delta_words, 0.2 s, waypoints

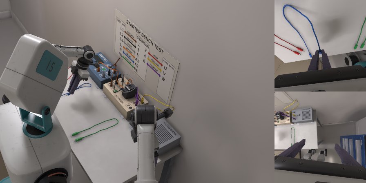R 115 905 669, 10 96 26, 39 20 -90, 128. L -259 1215 1263, -36 90 -23, 54 0 -84, 13. Base. Camera 1309, 7 68 73, 100 -10 0

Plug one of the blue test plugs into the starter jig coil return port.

R away 1 tipaway 0 L right 45 up 22 away 7 tipaway 5 ccw 1 tipright 7 close 13 B500500500
